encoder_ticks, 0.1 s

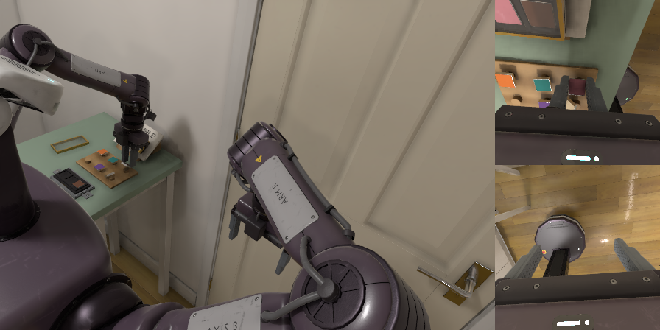R joints -20 139 45 122 -73 45 157, 391 -211 1097, 0 0 -100, 0 -100 0, 110. L joints -55 144 24 81 -58 39 -51, 522 376 902, -14 0 -99, 4 -100 0, 25. Torso joints 688. Base. Camera -35 -396 1663, 68 40 -61, 60 -78 17
1824,3628,2559,3435,1217,2558,3833,110,1418,3688,2323,2968,1391,2489,1467,25,688,0,0,2048

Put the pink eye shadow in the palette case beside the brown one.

1825,3627,2559,3436,1217,2558,3834,110,1500,3594,2326,3078,1372,2400,1564,21,688,0,0,2048
